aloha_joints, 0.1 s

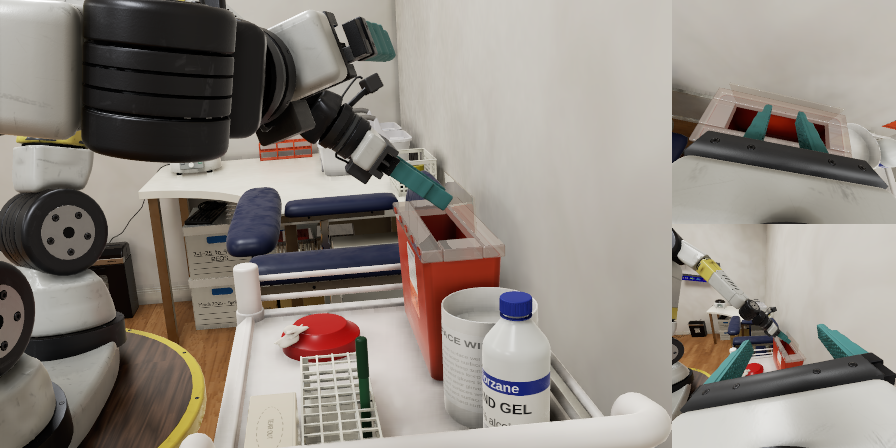R joints -69 -40 -81 110 41 69 62, 464 -220 1305, 32 94 -7, 90 -29 33, 110. L joints 41 8 45 129 58 -15 114, 638 174 1096, 78 0 -62, 0 -100 0, 42. Camera 448 -827 1341, 4 96 -27, 100 -6 -7
[0.707, 0.145, 0.783, 2.259, 1.008, -0.260, 1.983, 0.38, -1.210, -0.691, -1.406, 1.927, 0.707, 1.213, 1.076, 1.00]

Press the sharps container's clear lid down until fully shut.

[0.595, 0.099, 0.661, 2.203, 1.436, -0.195, 1.577, 0.38, -1.210, -0.691, -1.406, 1.927, 0.707, 1.212, 1.076, 1.00]
